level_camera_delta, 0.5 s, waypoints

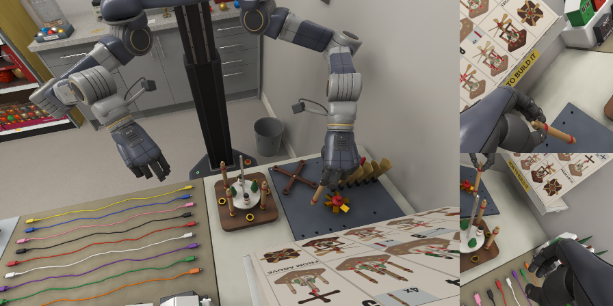R -222 440 335, 0 100 0, 66 0 -75, 17, tips 15 31 124, 24 63 126, 6 63 125, -10 40 66, -21 39 60. L 211 518 331, 0 99 -10, 15 10 98, 6, tips 15 -34 124, 24 -55 125, 7 -56 126, -10 -43 56, -22 -41 51. Base. Camera 708, -7 76 65, 100 9 0

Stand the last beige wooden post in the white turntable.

R500500500500500500499t500500500i500500500m500500500r500500500l500500500 L394498567499501499494t501483494i498507497m499511494r500500500l500500500 B500500500
